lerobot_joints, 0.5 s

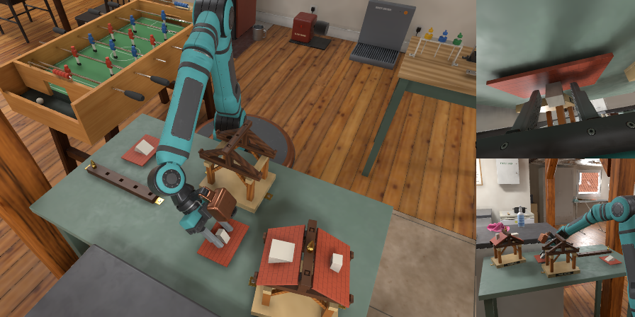R joints -33 13 106 54 61 -104, 577 529 30, -24 69 -68, -94 -33 0, 46. Camera 879 903 825, -49 -50 -71, -72 69 0
{"j1.pos": -33.4, "j2.pos": 12.9, "j3.pos": 105.8, "j4.pos": 54.0, "j5.pos": 61.0, "j6.pos": -103.8, "grip.pos": 42}

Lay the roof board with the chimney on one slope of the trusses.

{"j1.pos": -33.4, "j2.pos": 13.0, "j3.pos": 105.7, "j4.pos": 54.0, "j5.pos": 61.0, "j6.pos": -103.7, "grip.pos": 0}
